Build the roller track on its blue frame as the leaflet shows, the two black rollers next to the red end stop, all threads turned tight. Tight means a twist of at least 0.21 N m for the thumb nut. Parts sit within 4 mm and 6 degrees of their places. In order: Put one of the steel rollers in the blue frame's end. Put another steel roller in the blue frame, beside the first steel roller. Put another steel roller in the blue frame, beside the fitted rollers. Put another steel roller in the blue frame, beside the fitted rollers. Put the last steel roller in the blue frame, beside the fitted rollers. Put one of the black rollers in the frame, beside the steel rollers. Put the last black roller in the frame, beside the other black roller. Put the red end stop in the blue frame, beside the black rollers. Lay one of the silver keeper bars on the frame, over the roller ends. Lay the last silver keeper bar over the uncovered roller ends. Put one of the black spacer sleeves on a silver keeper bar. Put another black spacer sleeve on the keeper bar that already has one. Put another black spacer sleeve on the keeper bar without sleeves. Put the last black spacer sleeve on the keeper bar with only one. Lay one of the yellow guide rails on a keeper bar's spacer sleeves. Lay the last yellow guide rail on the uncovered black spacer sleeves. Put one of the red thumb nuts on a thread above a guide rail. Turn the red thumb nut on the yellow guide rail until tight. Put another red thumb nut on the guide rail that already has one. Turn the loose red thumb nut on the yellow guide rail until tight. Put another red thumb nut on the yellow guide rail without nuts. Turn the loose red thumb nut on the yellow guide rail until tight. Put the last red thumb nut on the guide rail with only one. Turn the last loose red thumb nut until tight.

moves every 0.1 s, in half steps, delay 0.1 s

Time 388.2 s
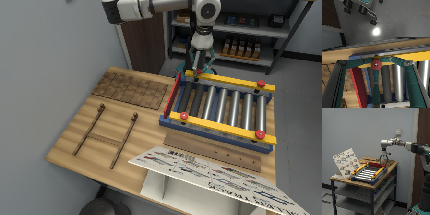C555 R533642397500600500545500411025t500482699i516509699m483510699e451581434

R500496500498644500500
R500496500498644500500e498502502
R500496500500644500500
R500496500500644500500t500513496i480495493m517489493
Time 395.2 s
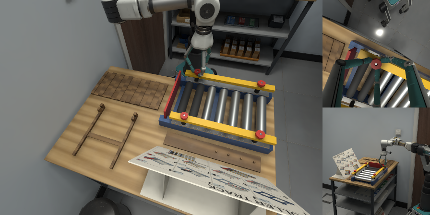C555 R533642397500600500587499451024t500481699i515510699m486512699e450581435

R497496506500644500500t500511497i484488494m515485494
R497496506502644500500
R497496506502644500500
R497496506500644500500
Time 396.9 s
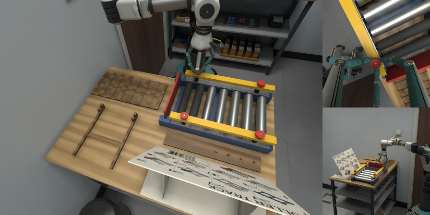C555 R533642397500600500404500472026t500479699i517509699m486511699e450581435

R502496504500424500500t500498500i501501500m498501500
R502496502500388500500t500498500i501500500m498501500
R502498504500362500500t500497500i502500500m497502500e498508500
R502498504500352500500t500499500i502499499
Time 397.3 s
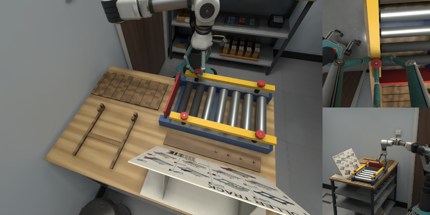C555 R533642397500600500427500431031t500476699i519511700m484512699e450581435

R502496502500350500500
R500496502500350500500t500501500
R500498502500350500500i501501500m499500500
R500498502500350500500m497500500
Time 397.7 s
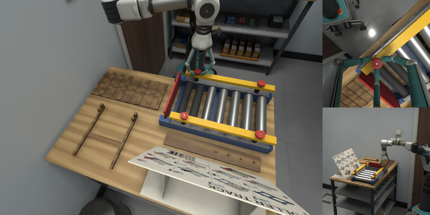C555 R533642397500600500508500400034t500476699i521511699m482513699e450582435

R502498504500350500500t500499500
R502496502500350500500e498504500
R502496502500350500500m499500500
R500496502500350500500
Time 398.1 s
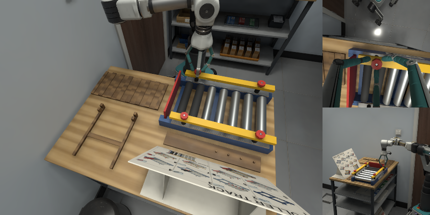C555 R533642397500600500582500443037t500475699i521512699m479513699e450581435

R500498504500350500500m499500500
R502498504498350500500
R502496502498350500500e498504502
R502496502498348500500
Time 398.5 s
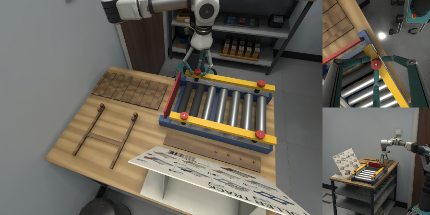C555 R533642397501600500596499528037t500475699i521512699m478513699e450581435

R500496502500348502500
R500496504500350500500
R500496504500350500500
R502498504500350500500e496502502
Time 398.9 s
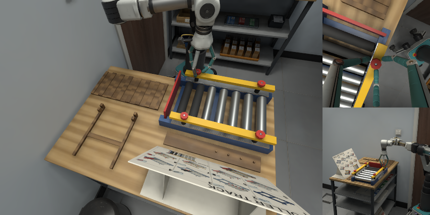C555 R533641397500600500538499593037t500475699i521512699m478513699e450582434

R502498502498350500500
R502498502498350500500
R500496502500350500500
R500496504500358500500e496506502
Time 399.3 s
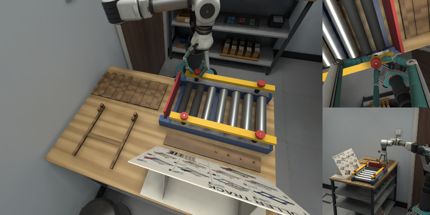C555 R533641397500600500451500587037t500475699i521512699m478513699e450582434

R502496502500400500500
R502498504500446500500
hold
hold
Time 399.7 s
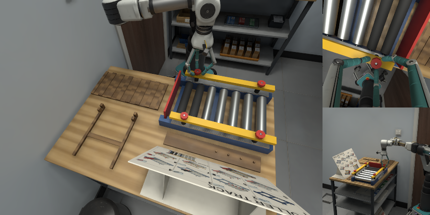C555 R533641397500600500413500549037t500475699i521512699m478513699e451582434

hold
R500496502t500502500i499500500m502499500
R500496502498504500500t500504500i497499500m504498500
R500496502498510500500t500504500m504498500
R502498504500522500500t500504500i497498500m504498500
